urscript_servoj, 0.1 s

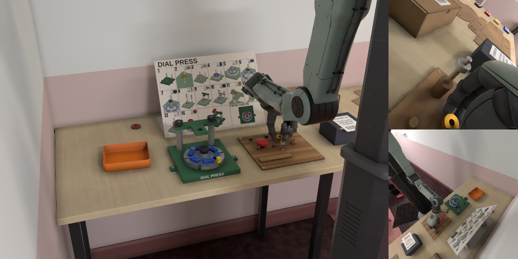R joints 14 4 80 -37 -81 89, 495 -221 816, 1 0 -100, -13 -99 0, 19, tips 19 35 148, 31 73 149, 8 75 150, -13 48 79. Torso joints 808. Base. Camera -532 768 1588, 76 -45 -47, -52 -85 -1
servoj([0.2412, 0.0754, 1.4018, -0.6441, -1.4134, 1.5548])
rq_move(213)
set_thumb([0.019, 0.035, 0.148])
set_index([0.031, 0.073, 0.149])
set_middle([0.008, 0.075, 0.150])
set_ring([-0.013, 0.048, 0.079])
set_torso([0.808])
set_base([0.000, 0.000, 0.0000])

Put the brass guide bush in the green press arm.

rq_move(248)
set_thumb([0.020, 0.044, 0.146])
set_index([0.030, 0.071, 0.149])
set_middle([0.008, 0.071, 0.149])
set_ring([-0.013, 0.048, 0.076])
set_base([0.000, 0.000, 0.0001])
